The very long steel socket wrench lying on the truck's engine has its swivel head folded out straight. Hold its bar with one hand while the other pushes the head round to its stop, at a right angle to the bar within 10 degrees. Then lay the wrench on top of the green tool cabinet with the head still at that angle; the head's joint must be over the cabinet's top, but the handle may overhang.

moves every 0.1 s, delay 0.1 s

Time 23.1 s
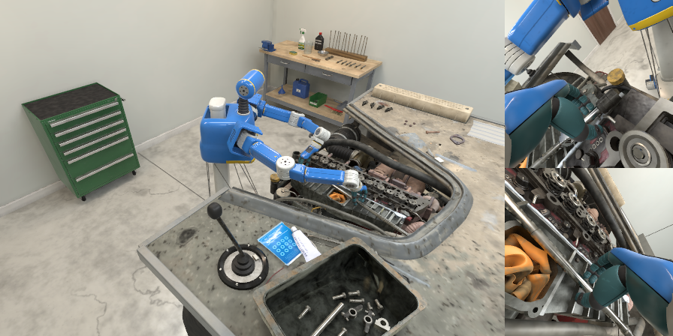C538 R640780533510599486579500562033t515523624i521570626m504570625e541737551 L579780611500600499579500561034t515478625i521429625m504429625e573746698

R498501501 L499501501
R498498502 L499499501
R499498502
hold
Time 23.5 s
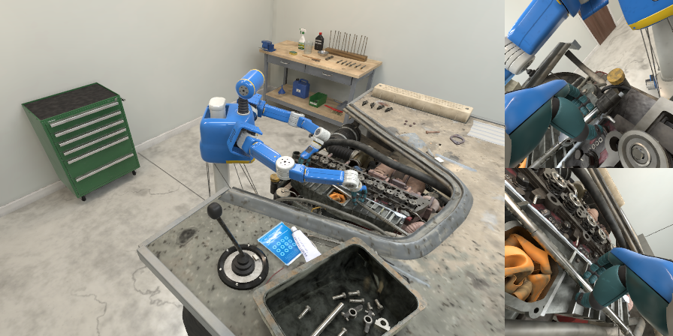C538 R640780533511599486579500562033t515523624i521571626m504570625e541737551 L579780611500600499579501561034t515478625i521429625m504429625e573747698

hold
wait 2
Rt500501500i500498500m500499500 Lt500498500m500501500
R498498502t500504500i500497500 L499498502t500494500i500504500m500505500
R497497503t501516496i500489497m500495498 Lm500505500
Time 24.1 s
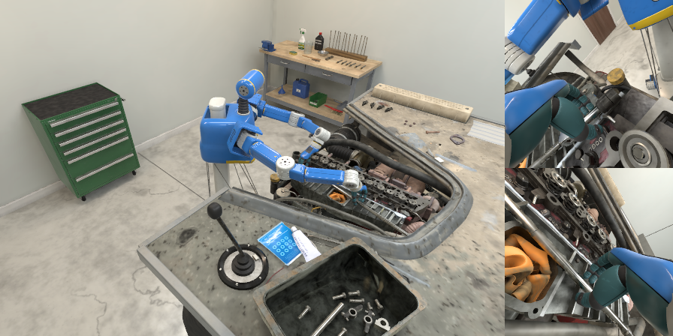C538 R640780533510599486579500562028t515526624i521568625m504569625e541737551 L579780611500600499579500561028t515474625i521431625m504432625e573747698

Rt503529491i499481494m500490497 Lt500495500i500504500m500505500
Rt503530488i499480492m500488496 Lt500495500i500504500m500505500
Rt502519493i500487496m500494499 Lt500496500i500504500m500505500
Rt501512496i500490497m500498500 Lt500496500i500504500m500505500
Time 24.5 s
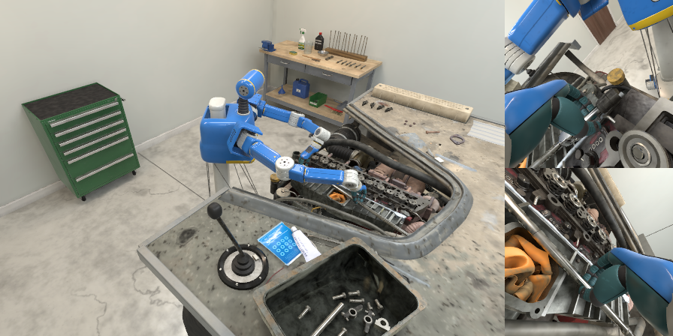C538 R639780533510599486579500562012t516535622i521562624m504562623e540737550 L579780611500600500579500561017t516469625i521436625m504438626e574747699

Rt500504499i500495499m500500501 Lt500495500i500505500m500505500
Rt500499500i500499500m500502501 Lt500495500i500505500m500501500
Rt500498501i500500501m500502501 Lt500495500i500503500m500500499
Rt500497501 Lt500492497i500504498m500504498
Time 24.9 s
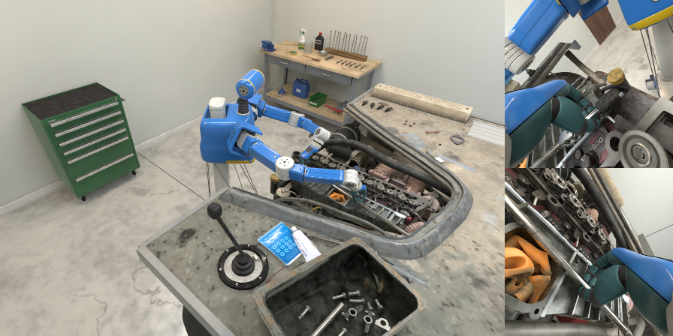C538 R639780533511599486579500562016t516533623i521563625m504564624e540737550 L579780611500600499579501561012t516465625i521439626m504439626e574747699

Rt500499500i500499500m500499500 Lt502477490i499514494m500510496
Rm500499500 L499498501t504465481i499523489m501515493
Rt500500501 L499495501t505463479i499525488m501516493
L499493501t505465480
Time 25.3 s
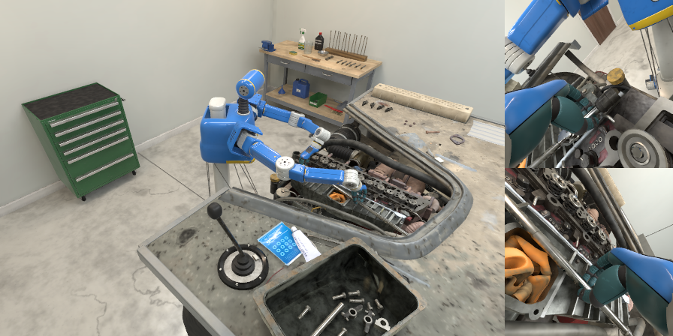C538 R640780533510599486579500562018t515531624i521562625m504563625e540737550 L579780611500600500579501561000t516452620i521445623m505448622e573747699

R498498502t500496501i500504501m500503501 L498489501t504475485m500507497
Rt500499500i500497501m500496501 L498487501i499520491
L498486501t505474484i500521490
Ri500494500m500494500 L498488502m500508496
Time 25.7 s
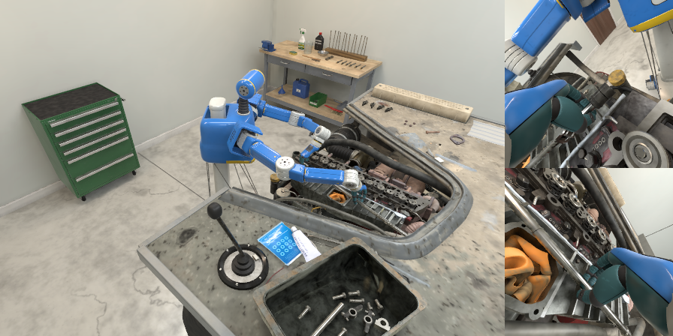C538 R640780533510599486579500562018t515529624i521561626m504561626e540737550 L580777611500600500579500561000t516452620i522445623m505449622e574745698

Ri500493500m500494500 L498491502t504473484
Ri500494500m500494500 L498494502
Ri500493499m500499499
Rt500506499i500496498m500497498
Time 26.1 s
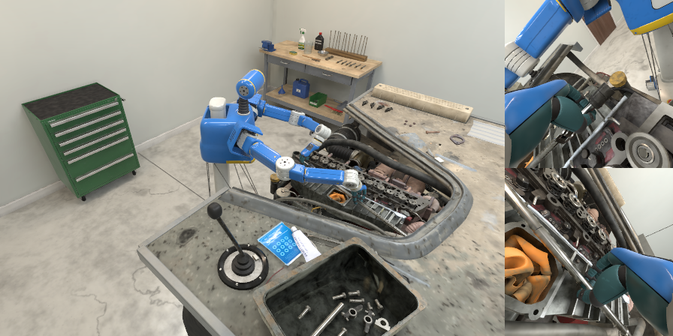C538 R640780534510599486579500562012t515529624i521554626m504557626e541737550 L580775611500600500579500561000t515452620i520444623m505449622e574744698

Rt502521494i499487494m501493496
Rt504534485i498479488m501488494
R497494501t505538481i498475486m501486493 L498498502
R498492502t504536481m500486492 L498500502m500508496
